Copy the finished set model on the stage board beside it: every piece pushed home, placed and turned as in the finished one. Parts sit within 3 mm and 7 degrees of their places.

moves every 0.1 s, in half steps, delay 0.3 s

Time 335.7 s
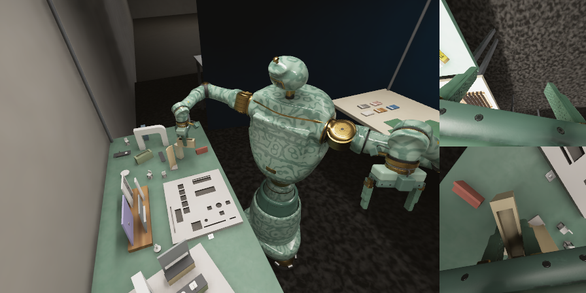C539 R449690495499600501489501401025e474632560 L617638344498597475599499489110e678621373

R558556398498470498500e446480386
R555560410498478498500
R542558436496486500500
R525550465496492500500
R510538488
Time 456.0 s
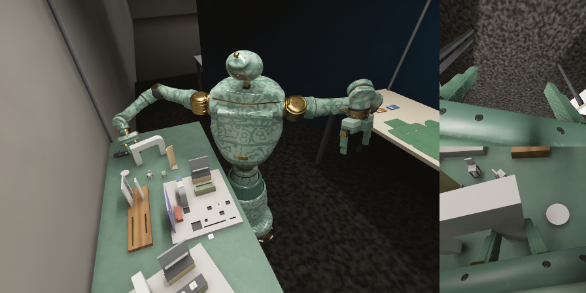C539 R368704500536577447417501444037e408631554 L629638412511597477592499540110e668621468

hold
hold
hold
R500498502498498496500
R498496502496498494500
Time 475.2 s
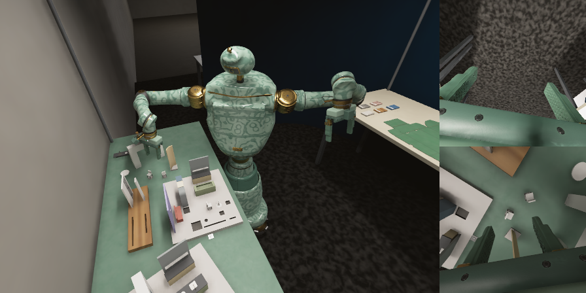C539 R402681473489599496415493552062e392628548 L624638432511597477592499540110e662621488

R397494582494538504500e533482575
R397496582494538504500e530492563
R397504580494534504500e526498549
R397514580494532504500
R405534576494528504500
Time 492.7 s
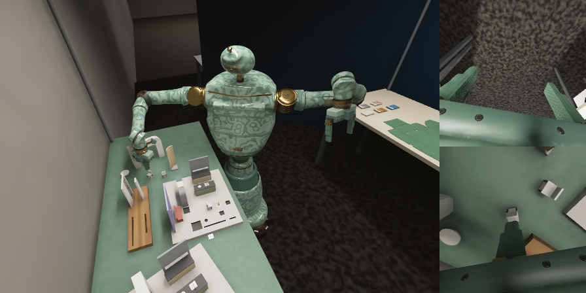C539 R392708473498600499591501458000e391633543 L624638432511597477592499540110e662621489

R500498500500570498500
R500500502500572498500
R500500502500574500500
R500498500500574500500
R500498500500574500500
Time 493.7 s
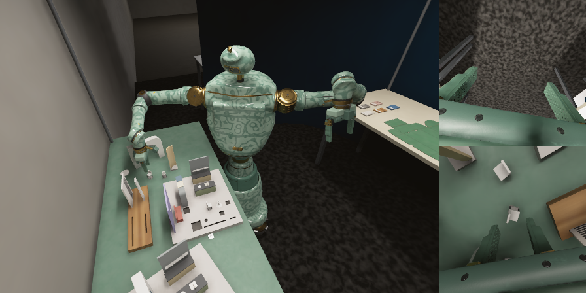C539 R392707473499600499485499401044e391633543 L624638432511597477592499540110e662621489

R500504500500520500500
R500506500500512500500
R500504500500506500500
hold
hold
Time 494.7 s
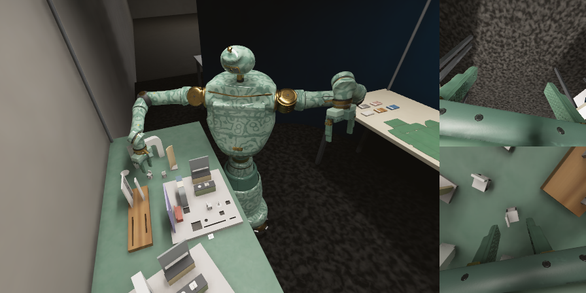C539 R392713473499600499456499410044e391637542 L624638432511597477592499540110e662621489

R500520500
R500508500
hold
hold
R500498502500500500460
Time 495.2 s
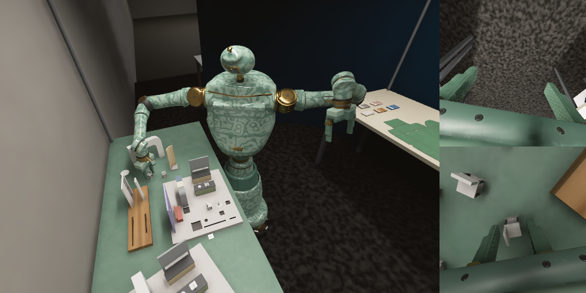C539 R392722472499600499456499410044e392641540 L624638432511597477592499540110e662621489

R500500502500500500460
R500500500500500500460
R502500500500500500490
R500500500500500500490
R500500500500500500490
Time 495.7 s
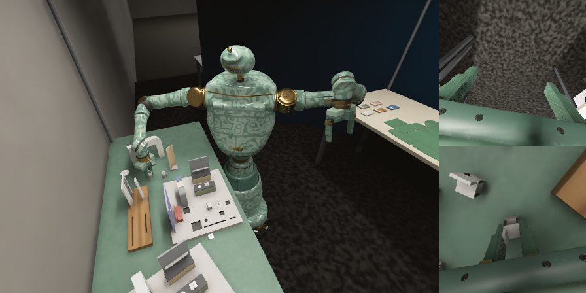C539 R392722473499600499456499410021e392641540 L624638432511597477592499540110e662621489

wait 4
R502484500
R508464496500502500500
R523444483500508500500
R543434470500516500500
R564430458502528500500
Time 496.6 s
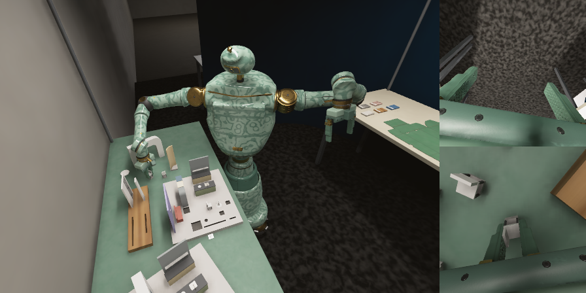C539 R392720472499600499456499410021e391639541 L623638432511597477592499540110e662621489

R582430447502540500500
R592430438500550500500
R594432436500558500500
R594436436500566500500e518528399
R596440436500570500500e522506393
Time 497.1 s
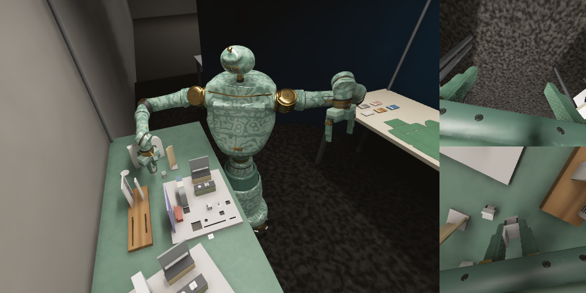C539 R410700460499600499431499427021e392647530 L624638432511597477592499540110e662621489

R594448438500572500500e524488397
R592460440500574500500e530478399
R588474441500576500500e534478407
R586486443498576498500e539480416
R588500443498576498500e547484418
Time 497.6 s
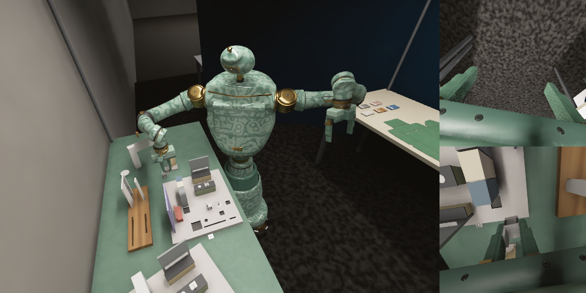C539 R433686445499600500403499477021e398647503 L624638432511597477592499540110e662621489

R588510443498576500500e553490422
R590522441498574500500e563504424
R594532438498574498500e573514427
R598542436498572498500e581516431
R600550436498570500500e590516437
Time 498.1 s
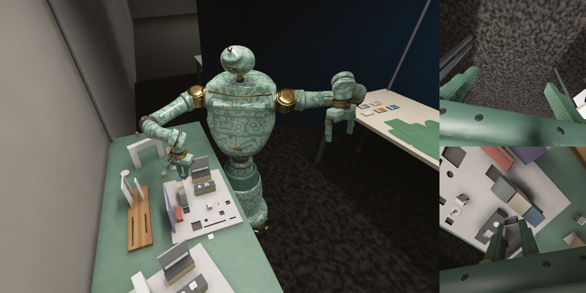C539 R456685429499600500411499546021e412644480 L624638432511597477592499540110e662621489

R602556434498564500500e598514440
R596556436498552498500e598518450
R586558445498540498500e595518460
R568560455498528498500e583522475
R541556472496516498500
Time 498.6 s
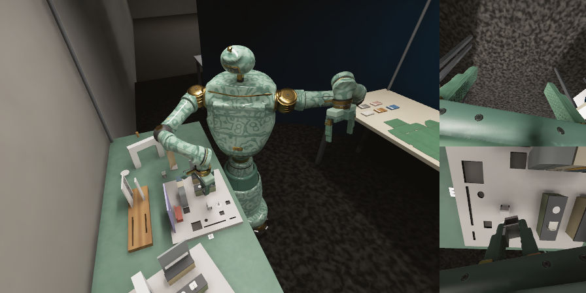C539 R482697411498600501454499589021e437647463 L624638432511597477592499540110e662621489

R518554491
R506542500498502498500
R500526500
hold
hold
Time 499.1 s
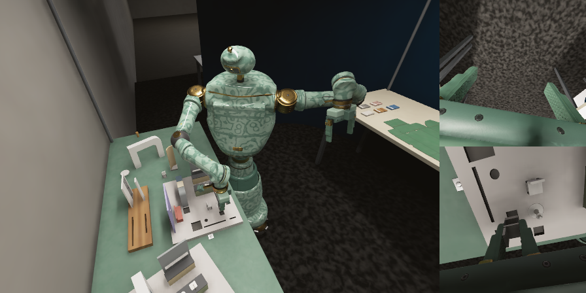C539 R495712403499600499471500596021e450653460 L624638432511597477592499540110e662621489

hold
hold
R498506502502500500500
R498514502
R498514502502498500500
R500512502
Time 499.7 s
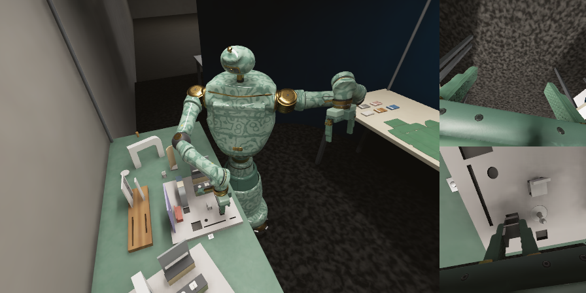C539 R494715403499600500472500596021e451654460 L624638432511597477592499540110e662621489

R500512500
R500514500
R500516500
R500510500
R498504502
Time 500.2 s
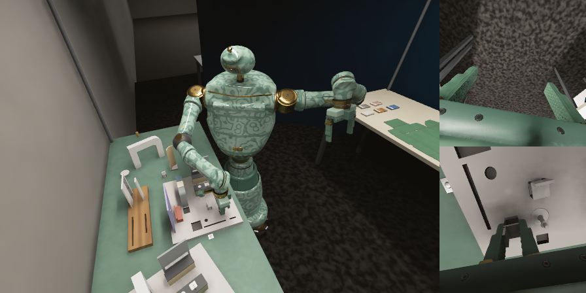C539 R494718403499600500471499596021e452656461 L624638432511597477592499540110e662621489

hold
hold
hold
R498504500500500500512
hold
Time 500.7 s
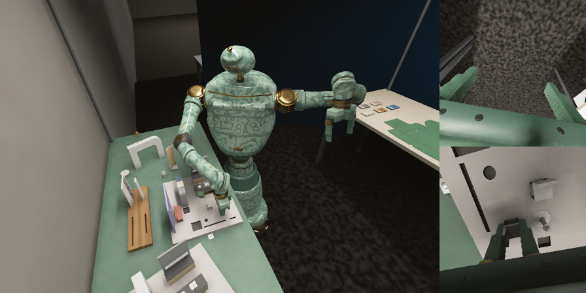C539 R494719403499600500471500596021e452656461 L624638432511597477592499540110e662621489

R500504500
hold
R500498502
hold
hold
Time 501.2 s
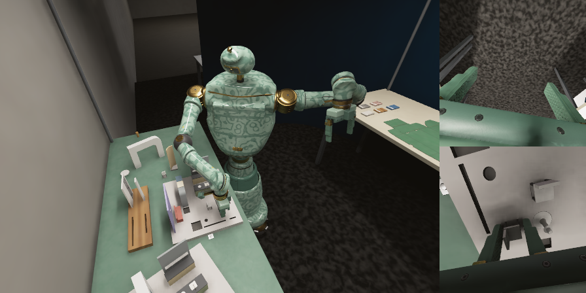C539 R494720403499600500471500596033e452657461 L624638432511597477592499540110e662621489

hold
hold
R500466500
R498434502
R484422511
R463422521502500500539
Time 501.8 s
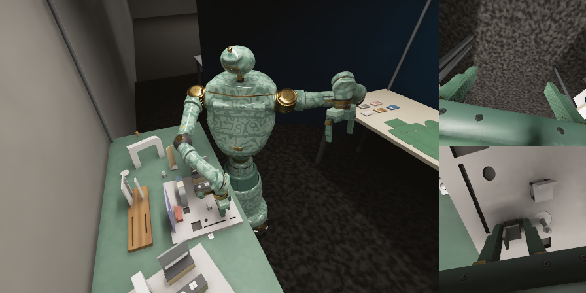C539 R494719403499600500471500596033e451656461 L624638432511597477592499540110e662621489

R431430539
R404438554
R388446562
R384452564
R382458567
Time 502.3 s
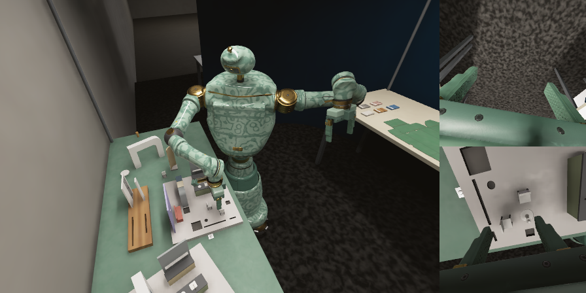C539 R484700409499600500471500596072e433645465 L624638432511597477592499540110e662621489

R380466567
R379476569500500500500
R379484569
R379490569
R377494569
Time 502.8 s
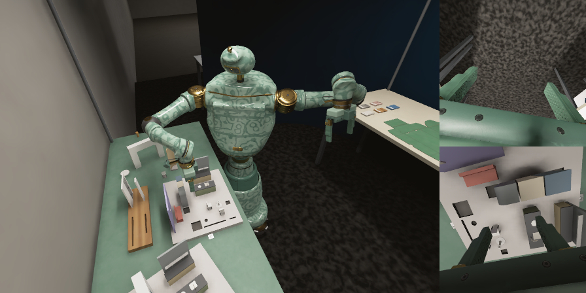C539 R450688428500600499471501596072e406639486 L624638432511597477592499540110e662621489

R377496571
R379494569
R379494569
R377494569
R378494567
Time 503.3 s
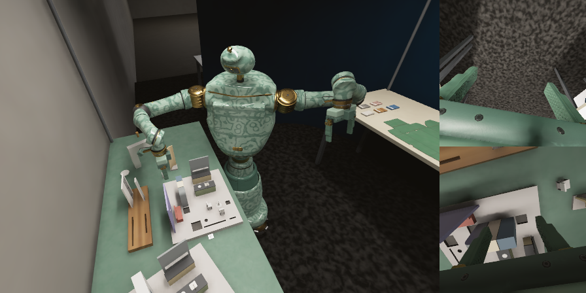C539 R421686444500600499471501596072e393635514 L624638432511597477592499540110e662621489

R378494567500502502500
R381496569
R379498569
R382508565
R382526565
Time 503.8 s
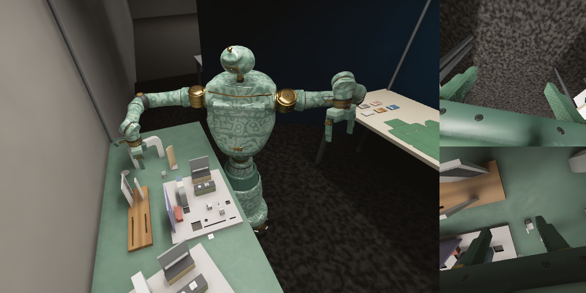C539 R388685463500600499471501596072e390631537 L624638432511597477592499540110e662621489

R394554558
R410580549
R437598534
R463604521
R482592511
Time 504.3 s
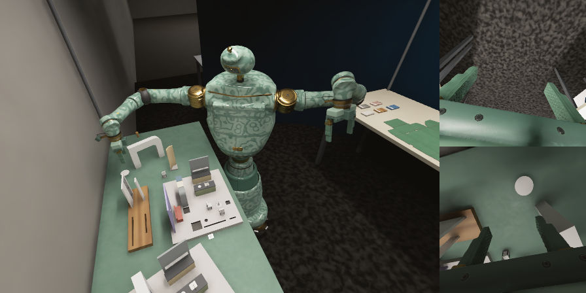C539 R359693480500600500471500596072e391631544 L624638432511597477592499540110e662621489

R496570502
R502546498
R502526500
R502512500
R502504500498500500500
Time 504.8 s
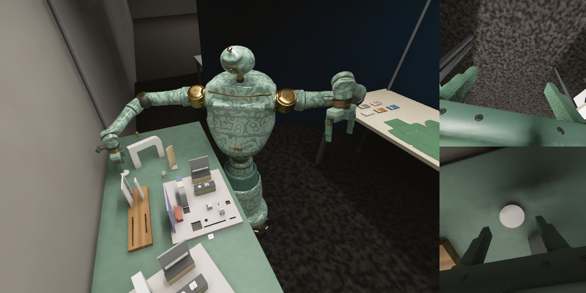C539 R351715484500600500471500596072e391635539 L623638432511597477592499540110e662621489

hold
hold
R500518500
R500536498
R500536498
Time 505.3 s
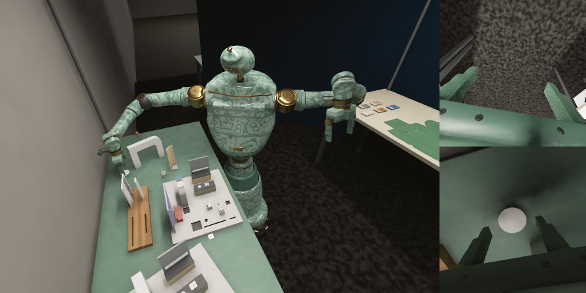C539 R351718484499600499471501596072e391636539 L624638432511597477592499540110e662621489

R500522500
R500510502
hold
hold
R500500500500500500460
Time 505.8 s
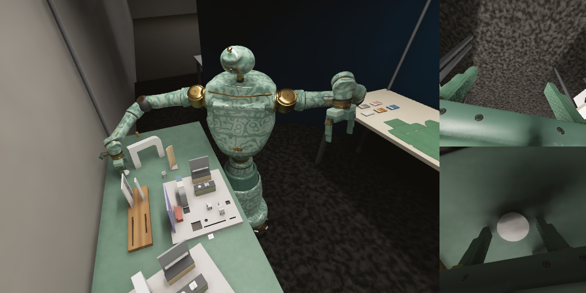C539 R351725484499600499471501596072e391638536 L624638432511597477592499540110e662621489

R500498500500500500460
R500498500500500500460
R500498500500500500490
R500500500500500500490
R500500500500500500490
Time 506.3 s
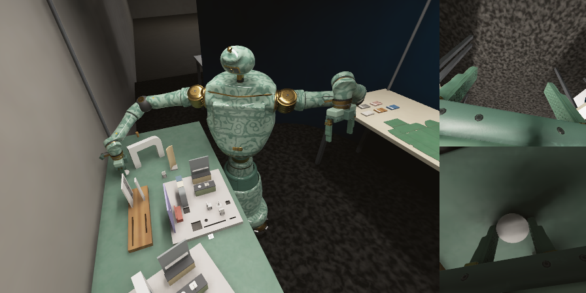C539 R351725483499600499471501596048e391638536 L624638432511597477592499540110e662621489

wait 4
R502482502
R500460502
R500430500
R502406498
R512386496
R524376489
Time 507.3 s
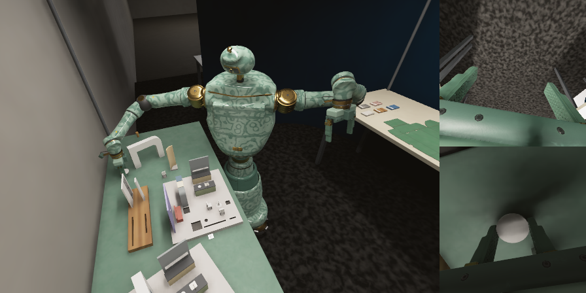C539 R351717483499600499471501596048e391635539 L624638432511597477592499540110e662621489

R545388478502500500500
R567412467
R592442454
R612466446
R622488441
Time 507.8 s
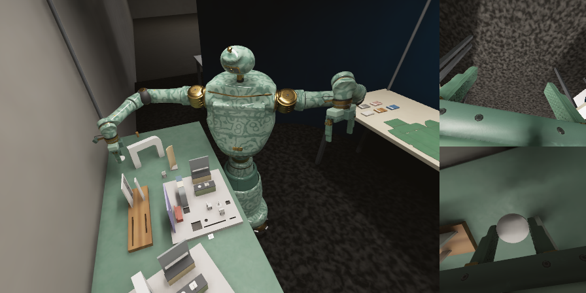C539 R358691480498600499471501596048e391630545 L624638432511597477592499540110e662621489

R626498439
R626504439e494508446
R624506441
R626504441
R626504441
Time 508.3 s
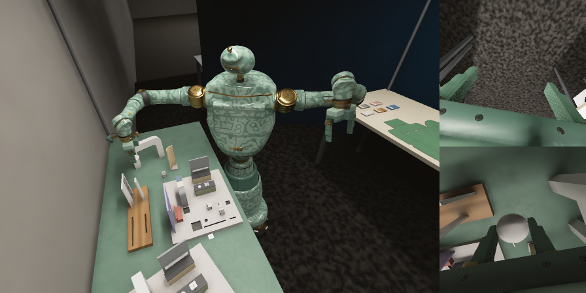C539 R388685465498600499472500596048e390631536 L624638432511597477592499540110e662621489

R624504439
R624504441
R622504443
R622504441
R624506441
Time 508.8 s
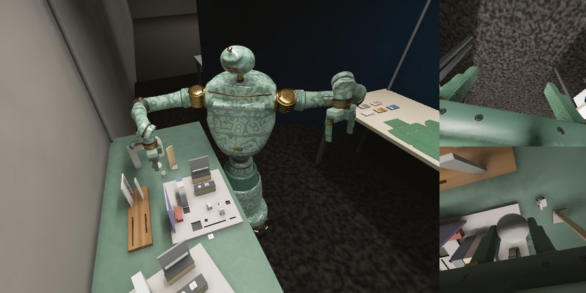C539 R421686449499600500472500596048e393636512 L624638432511597477592499540110e662621489

R622510441
R622518441
R620524441
R618532443
R614538446
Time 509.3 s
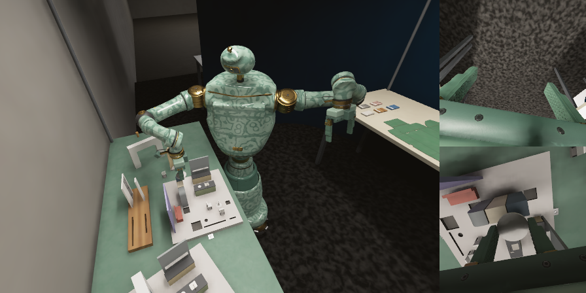C539 R457689431499600500472500596048e408641484 L624638432511597477592499540110e662621489

R608546448
R596552454
R565552470
R533548483
R512536492
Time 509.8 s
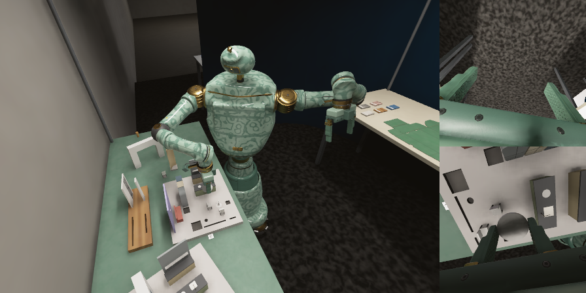C539 R484698418499600500472499596048e433648465 L624638432511597477592499540110e662621489

R502526498
hold
R498504502
hold
hold
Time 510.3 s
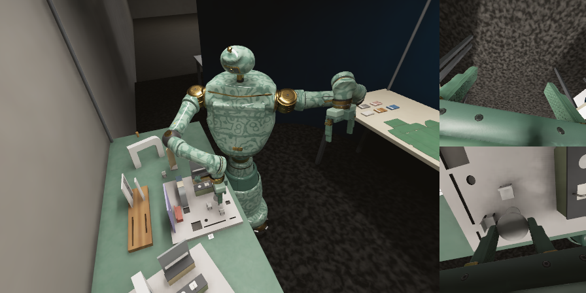C539 R491708414499600499472501596048e439652464 L624638432511597477592499540110e662621489

R498500502
R498502502
R498504500
R498508500
R500510502
R500510502
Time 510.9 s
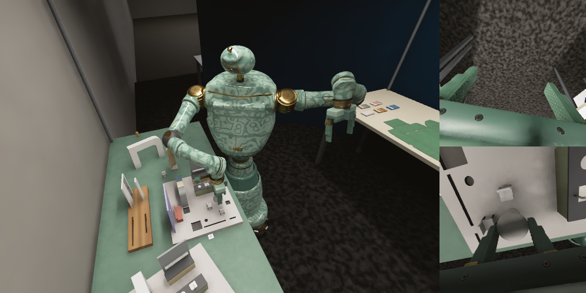C539 R491709414499600499472501596048e438653464 L624638432511597477592499540110e662621489

hold
hold
hold
R500496500
R498490500
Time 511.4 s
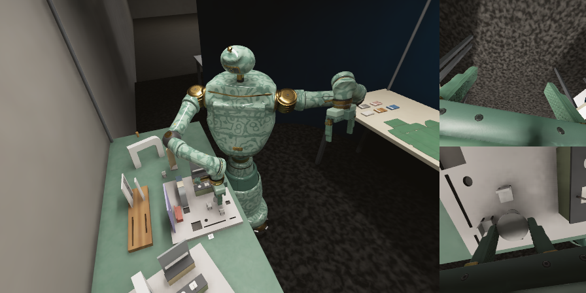C539 R491710415499600499471501596048e439654465 L624638432511597477592499540110e662621489

R500486500
R500486500
R500494502
R500502502
hold
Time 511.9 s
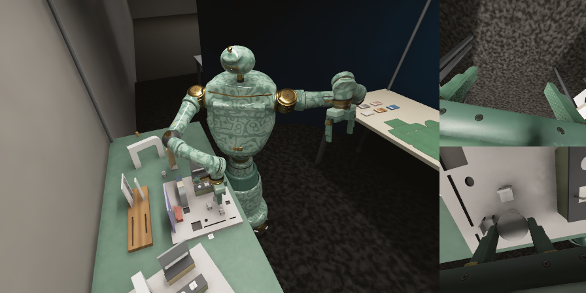C539 R491708414499600499471501596048e438652464 L624638432511597477592499540110e662621489

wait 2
R500500500
R500502500
R502504500
R500508500498500498500
R500510500
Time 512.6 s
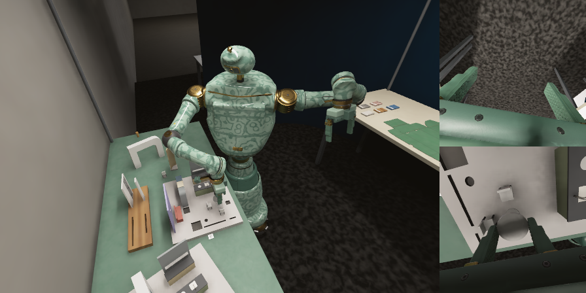C539 R491708414499600499471500596048e438653464 L624638432511597477592499540110e662621489

R500510502
hold
hold
hold
R498502500
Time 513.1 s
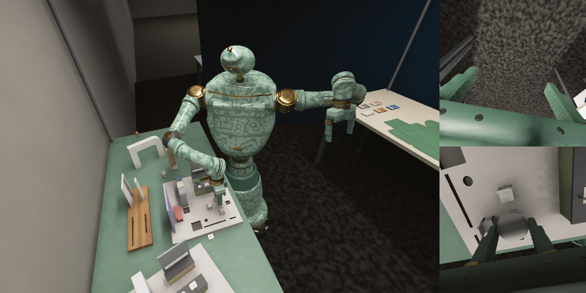C539 R491711415500600498471502596048e438654465 L624638432511597477592499540110e662621489

R498506500
R500508500
R500508500
hold
R500504502
hold
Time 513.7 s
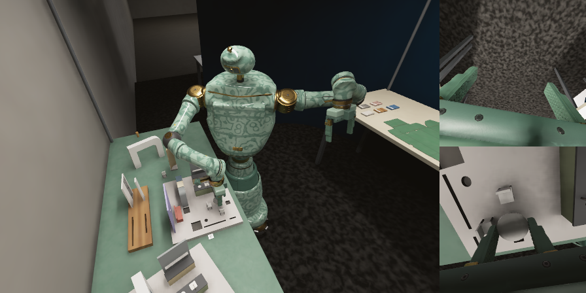C539 R491712414500600498471502596048e439655465 L624638432511597477592499540110e662621489

hold
R500504500500500500513
hold
hold
hold
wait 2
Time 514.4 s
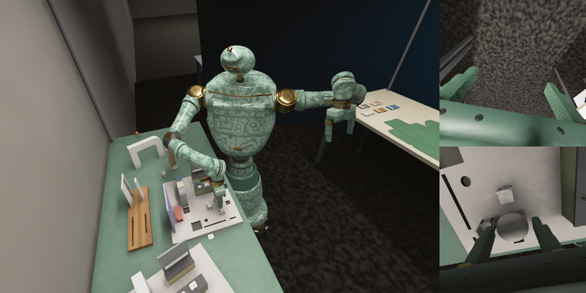C539 R491713414500600498471501596061e439655465 L624638432511597477592499540110e662621489

R496470504
R486444509500500500480
R459434524500502500500
R428442543
R404446556502504500500
R394452566502506500500
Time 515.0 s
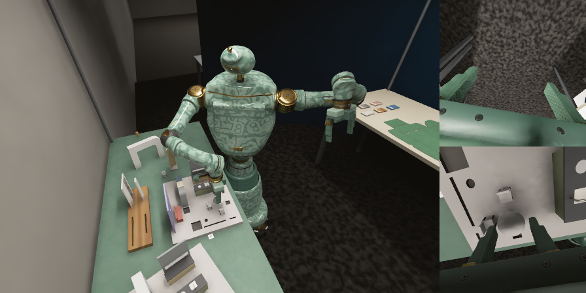C539 R487704417500600498472502596041e433650466 L624638432511597477592499540110e662621489

R393456570502506500500
R393460574502506502500
R391466576502508502500
R391472580502508500500
R393480582502508500500
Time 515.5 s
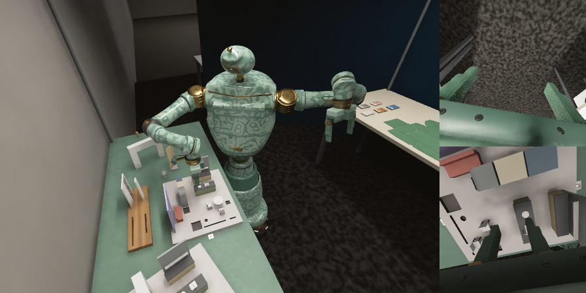C539 R460691434500600498477502597041e408643485 L624638432511597477592499540110e662621489

R391484586502510500500
R393486590504510500500
R397488590502510500500
R401488592502512502500
R404486594502512502500
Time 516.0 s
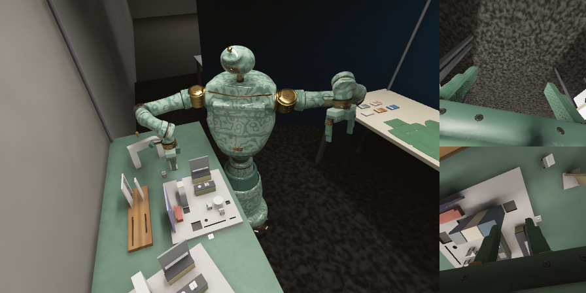C539 R432685456500600498485502599041e392636517 L624638432511597477592499540110e662621489

R404486598502512500500
R404488600502512500500
R410488602502512500500
R410488604502512500500e542470610
R416488603500512502500e548478596
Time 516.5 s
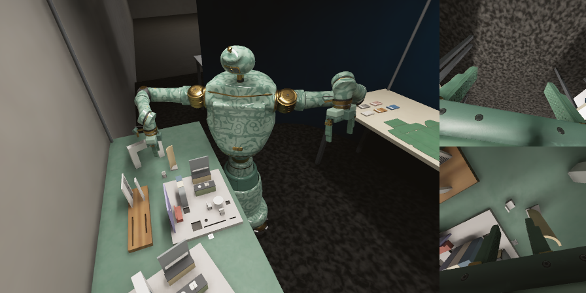C539 R406682481500600498495502600041e393626553 L624638432511597477592499540110e662621489

R418492605500512502500e551476586
R418494607502512500500e549480572
R420500609502512500500
R424514611502510502500
R428526611502510502500
